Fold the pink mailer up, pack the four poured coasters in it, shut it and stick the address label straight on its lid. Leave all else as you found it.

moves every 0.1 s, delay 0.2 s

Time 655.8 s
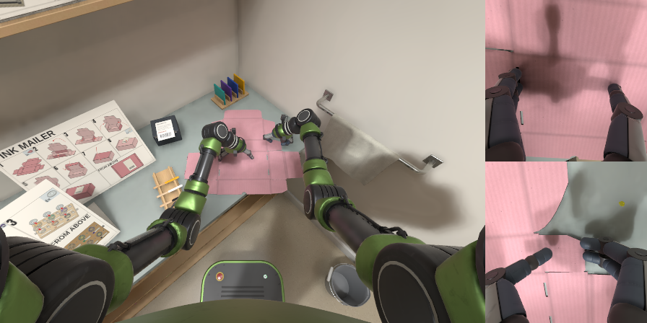C558 R543696402490596526599510502040t500472630i512527631m488531634e561639302 L495697379499599517600501502126t500575645i512426647m488425646e457648286 E500558

R477476499m500485494
R471480499m500483493 Lm500515505
R464487498m500482493
R460496498m500481493
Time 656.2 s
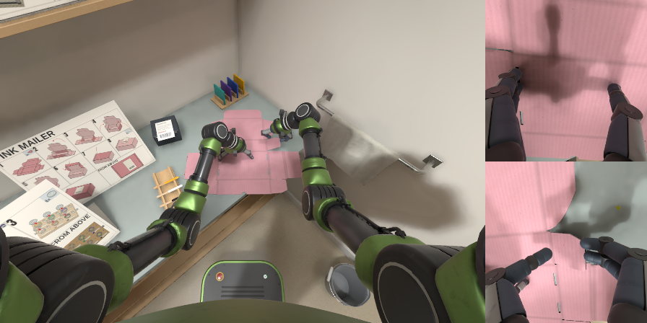C558 R539688402490596526600510502040t500472630i512527631m488532632e559639302 L494697379499599517600501502126t500575645i512426647m488424646e457648286 E500558

R458505497 Lm500516505
R460512496m500490501
R465513497m500499504
R469507499m500504505 Lm500515505
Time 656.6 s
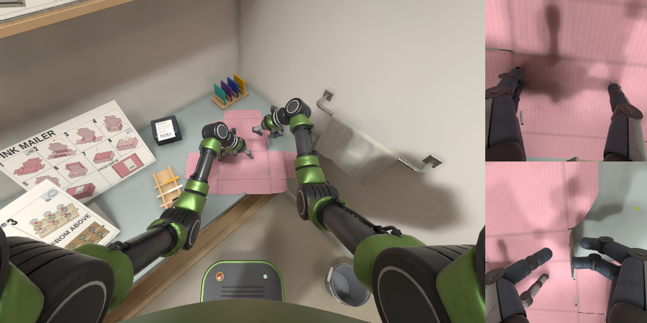C558 R528687402490596525600510502031t500472630i512527631m488514624e555639302 L495697379499599517600501502126t500576645i512426647m488426646e458648286 E500558

R470509499m500506505
R473513499m500509505 Lt500497501
R475516500m500509504
R480518500m500508503
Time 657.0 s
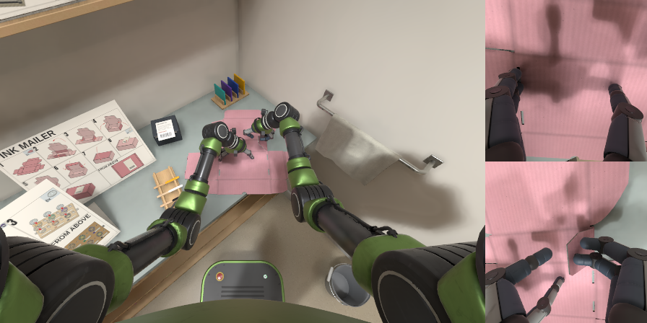C558 R518689401490596525599510502034t500472630i512527631m488519629e552639302 L495697379498599517600501502126t500576645i512426647m488426646e458648286 E500558

R484520500m500507502
R489517500m500505501 Lt500497502m500516505
Rm500504500
R497506500
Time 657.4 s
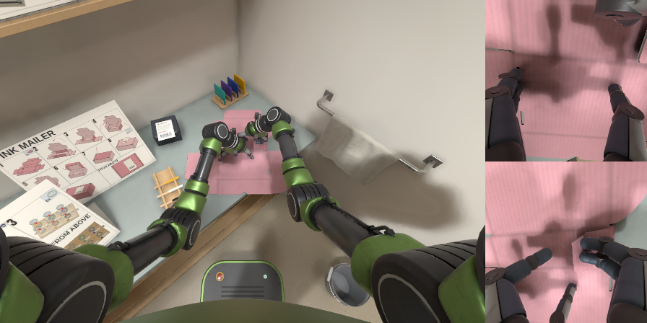C558 R513695401490596525599510501038t500472630i512527631m488527632e549638302 L495697379498599517600501502126t500576645i512426647m488425646e458648286 E500558

hold
hold
Rm500499500
hold
Lt500496501
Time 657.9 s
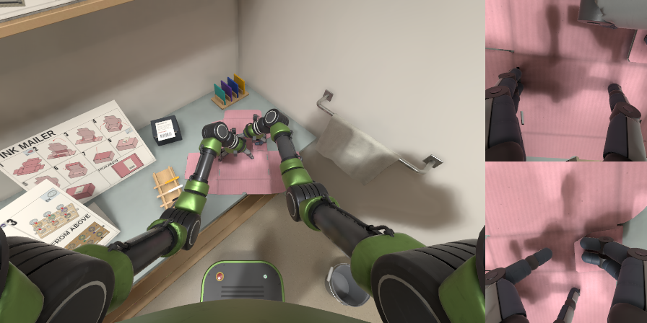C558 R512696401490596526599510502038t500472630i512527631m488529631e549638303 L495697379499599517600501502126t500575645i512426647m488425646e458648286 E500558

Rm500498500 Lm500517505
hold
Rm500498500
Rm500498500
Rm500498500
Rm500498500
Rm500498500 Lt500496502
R504492500m500498500 Lm500518505
R513477500 L500510498500500500500
R521466494499505501500 L501510498500500501500m500518506
R526463483497514503500
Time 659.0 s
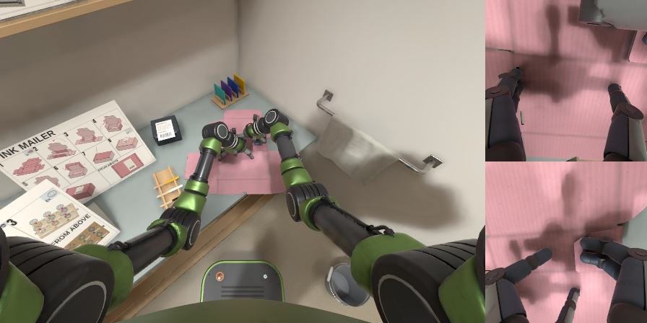C558 R513694401489596526599511502037t500472630i512527631m488525630e550638302 L495697379499599517600501502126t500576645i512426647m488426646e458648286 E500558

R526470470495523505500m500501500 L502511498500500502500
R523479462494529506500 L502511498500500503500t500495502
R520486458493532507500
R518489457493534507500 L503512498500500504500m500518505
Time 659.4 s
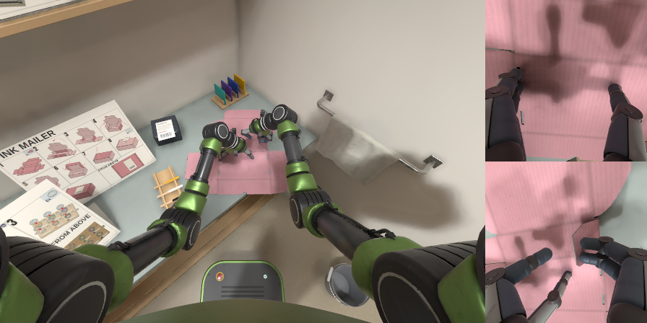C558 R520685396490596524598513486037t500472630i512527631m488525630e553645293 L495697379498598517600502502126t500576645i512426647m488426647e458648286 E500558

R518491457493534508500 L503512498500499505500
R518491456493535508500
R515493452493534509500 L502513498499499505500t500494503
R511495445494533509500 Lt500493503
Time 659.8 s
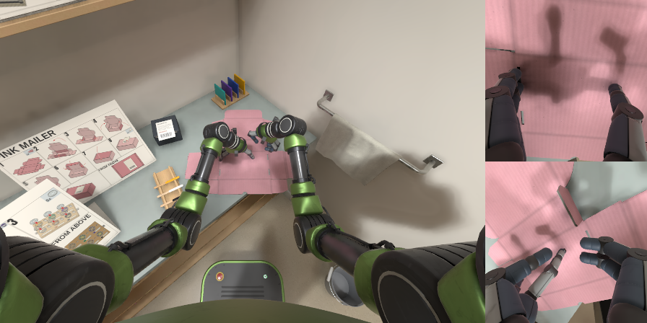C558 R526681383491597521586518452037t500472630i512527631m488526630e555652278 L496697380497598518600502502126t500577645i512426647m488426647e459648286 E500558

R501500440497527510500 Lt500492504
R490506437501519510500
R480512437504510509500 Lt500491504
R472516438507502508500 L502513497
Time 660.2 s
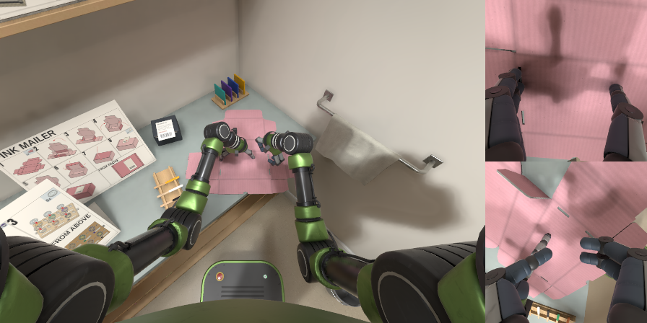C558 R528680366488597519563523425037t500472630i512527631m488526630e557657258 L496697380497598518600502502126t500577645i512426647m488427647e459647287 E500558

R468519440508497508500 Lt500490503
R466520441509495508500 Lm500516504
R470525448508495507500
R477533460507497506500 Lt500490504m500517505
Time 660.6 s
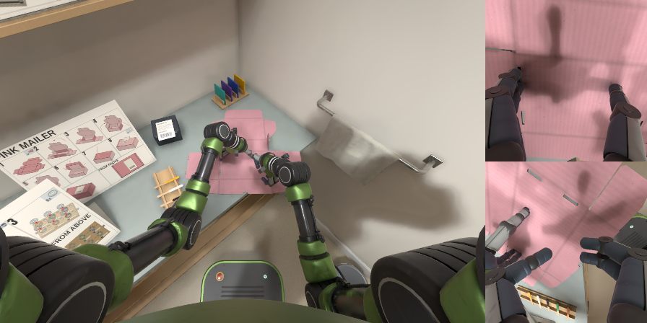C558 R519685347480594527558533425037t500472630i512527631m488526630e562657235 L496697380498598518600502502126t500577645i512426647m488426647e459647287 E500558

R486533474 Lt500490504
R494525487502499502500
R498513495
Lt500489504
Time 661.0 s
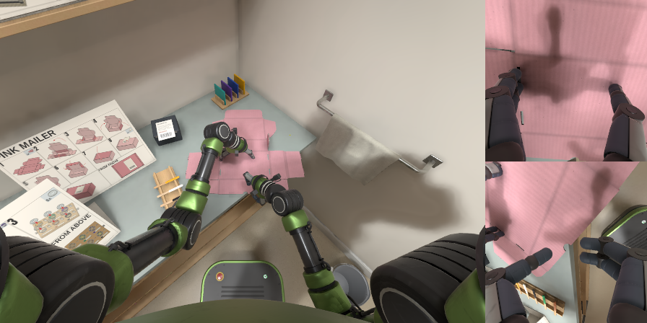C558 R512694335474591532558542430037t500472630i512527631m488526630e567654224 L496697380498598518600502502126t500576645i512426647m488425646e459647287 E500558

hold
Lt500489505
Lm500518506
hold
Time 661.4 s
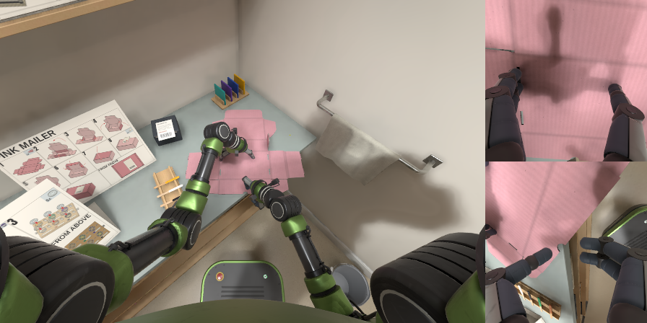C558 R511696334473591532558542430037t500472630i512527631m488526630e568654223 L496697380498598518600501502126t500576645i512426647m488425646e459647287 E500558

Lm500519506
R501501501 Lt500489504
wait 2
R504509503 Lt500488504
R505517504500499501500
R505521505 Lm500519505
R503518506
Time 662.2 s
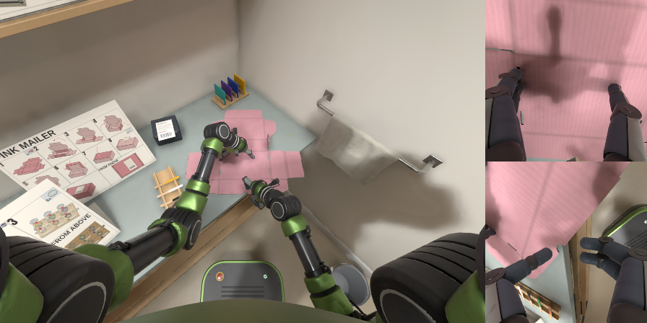C558 R512698334473591532558542430037t500472630i512527631m488526630e567654223 L496697380498598518600502502126t500576645i512426647m488425647e459647287 E500558

R502512511500500500500 Lm500520505
R501507516
R501502518
R500499515
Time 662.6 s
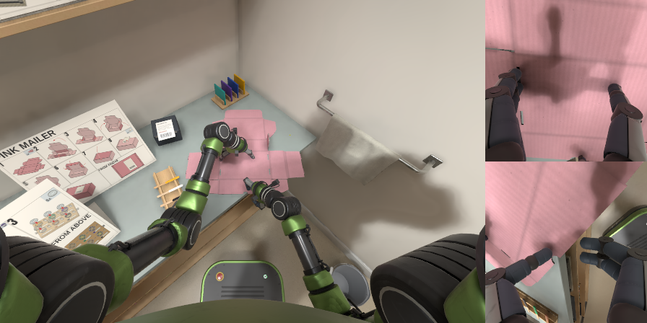C558 R513702337473591532558542431037t500472630i512527631m488526630e566655226 L496697380498598518600502502126t500576645i512426647m488425646e459647287 E500558

R500495510499500499500
R500491505498500498500
R500488504495500495500 Lt500487504m500521506
R500485505491500493500
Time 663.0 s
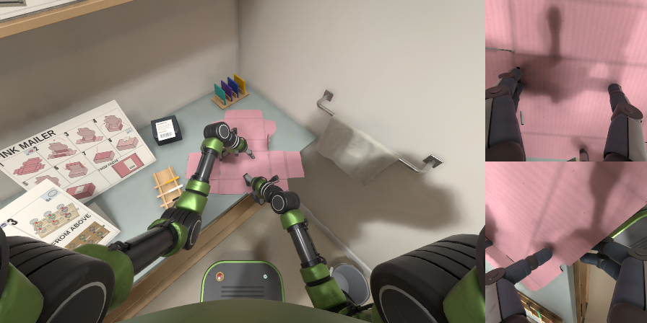C558 R513701341473591531559541430037t500472630i512527631m488526630e564655229 L496697380498598518600502502126t500576645i512426647m488425646e459647286 E500558

R500483508488500490500i500498499
R500481510487500489500 Lt500487505
R500478513489500490500i500496498
R501475517492500493500i500495497 Lm500522506
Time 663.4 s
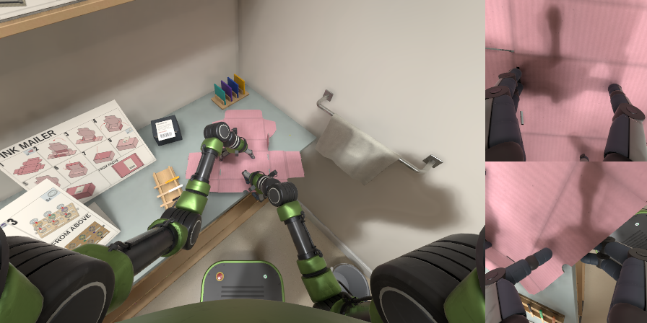C558 R512697342481596522562529427039t500472630i512530632m488526630e562657236 L496697380498598518600502502126t500576645i512426647m488425646e459647287 E500558

R503476521495501496500i500493497 L500513497499500506500t500486505
R506477525497502498500
R514481530499505499500i500492496
R522485533500507499500i500492496 Lt500485506
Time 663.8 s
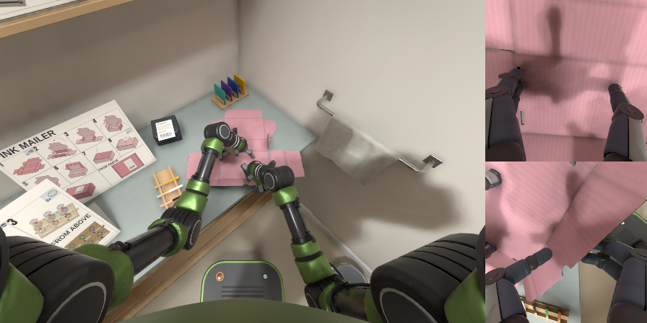C558 R513690347487598515563520425039t500472630i512530632m488526630e559657246 L496697380498598518600502503126t500576645i512426647m488426646e459647287 E500558

R529491536500508499500i500493496
R531496537500507499500i500493497 Lm500521506
R526502535i500494498 Lt500484506
R519507532500502500500
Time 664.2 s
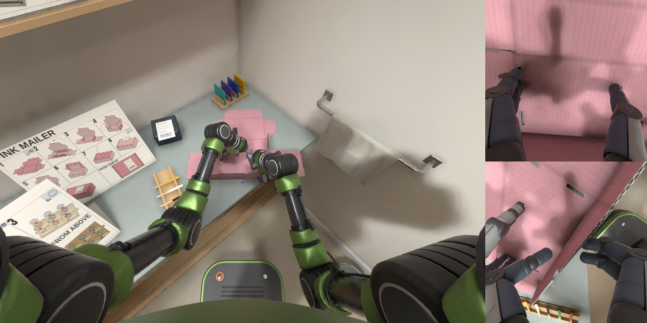C558 R520687357489598516557519420037t500472630i512526629m488526630e557657254 L496697380497598518600502503126t500577645i512426647m488426647e459647287 E500558

R511510528 Lt500483506
R506512523i500497500
R503512518i500498501
R502511515i500499501
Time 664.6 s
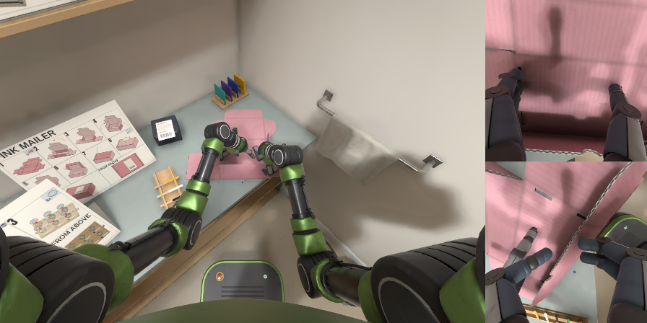C558 R524689365489598515555519419036t500472630i512524629m488526630e556656260 L496697380497598518600502503126t500577645i512426647m488426647e459647286 E500558

R501510511 Lt500482506m500520506
R501511510i500499502
Ri500498503 Lt500482505
Lt500482505
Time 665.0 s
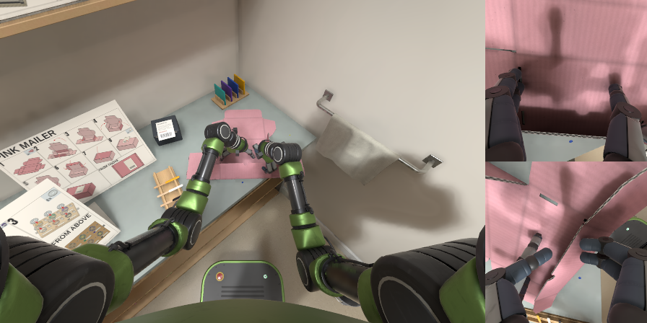C558 R524691369490598516555519418037t500472630i512526627m488526630e556656263 L496697381497598519600502504126t500576645i512426647m488427647e459647287 E500558

Ri500497505 Lt500481505m500519505
L499513496
Ri500497506 Lt500481506
Ri500497506
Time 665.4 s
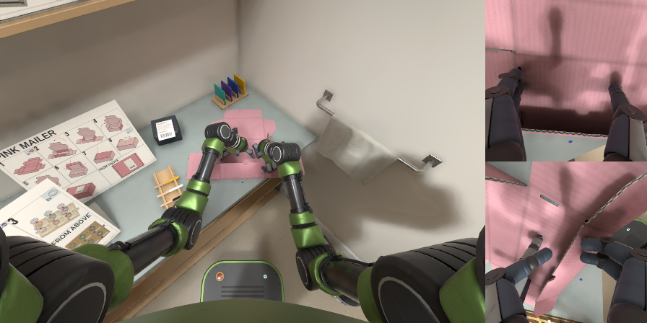C558 R524691369490598516554518418037t500472630i512527628m488526630e555656264 L497697381497598519600502504126t500576644i512426647m488426647e459647287 E500558

R502507504i500498506
hold
Ri500498506 Lt500480507
Lm500519504
hold
